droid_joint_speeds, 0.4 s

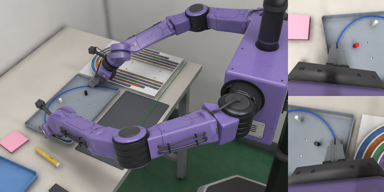R joints 83 10 82 62 44 56 33, 704 22 823, 61 21 -76, 33 -94 0, 3. L joints 92 51 67 75 90 30 -9, 711 308 823, 64 -27 -72, -39 -92 0, 3. Torso joints 672. Base. Camera -55 991 1816, 35 -66 -67, -90 -44 -4

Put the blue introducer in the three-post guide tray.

[0.00, 0.01, 0.00, 0.01, 0.00, 0.00, 0.00, 0.85, 0.00, 0.01, 0.00, 0.01, 0.00, -0.01, 0.00, 0.85, 0.000, 0.000, 0.000, 0.000]
